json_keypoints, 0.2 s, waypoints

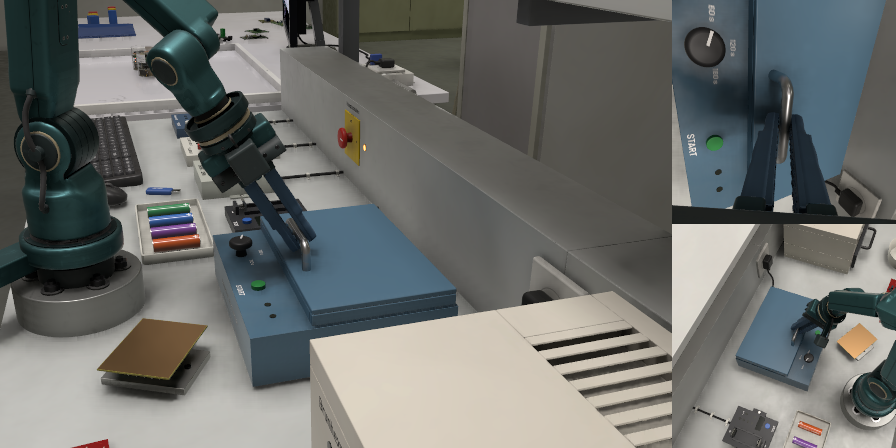R 246 102 855, 35 36 -86, 62 61 50, 10. Camera 636 -537 1181, -44 81 -39, 88 47 0
{"arm": {"points": [203.2, 59.4, 959.0, 236.6, 93.1, 847.7, 254.9, 111.2, 862.7]}}

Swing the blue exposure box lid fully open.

{"arm": {"points": [205.5, 61.8, 966.1, 239.5, 96.2, 855.4, 256.3, 112.8, 869.0]}}
